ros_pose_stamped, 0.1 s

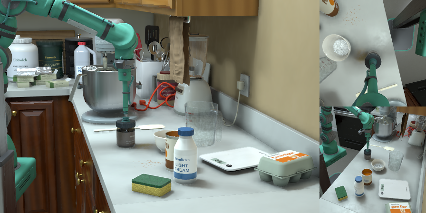R 143 -445 75, 0 -1 -100, -11 99 -1, 0. Camera -1678 -620 523, 98 3 -20, 3 -100 0
pose: {position: {x: 0.1429, y: -0.4453, z: 0.0752}, orientation: {x: -0.057, y: 0.998, z: -0.007, w: 0.000}}
gripper: {position: 0.0000}

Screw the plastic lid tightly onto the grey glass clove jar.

pose: {position: {x: 0.1417, y: -0.4381, z: 0.0524}, orientation: {x: 0.121, y: 0.993, z: -0.003, w: 0.000}}
